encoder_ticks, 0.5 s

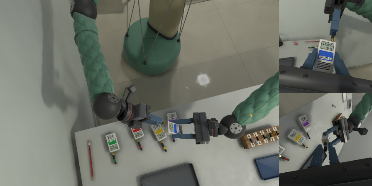R joints 62 -19 -56 58 89 -78 22, 703 525 214, -42 69 -59, -43 42 80, 16. L joints -49 84 28 102 -4 38 -117, 672 597 171, 64 -74 -21, -77 -62 -18, 44. Torso joints 648. Camera 845 560 923, -25 -21 -95, -65 76 0
2753,1833,1411,2702,3056,1165,2298,16,1495,3004,2364,3204,2006,2485,713,44,648

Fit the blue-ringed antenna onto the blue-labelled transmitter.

2753,1832,1412,2703,3052,1164,1597,16,1495,3004,2365,3204,2006,2486,714,34,648
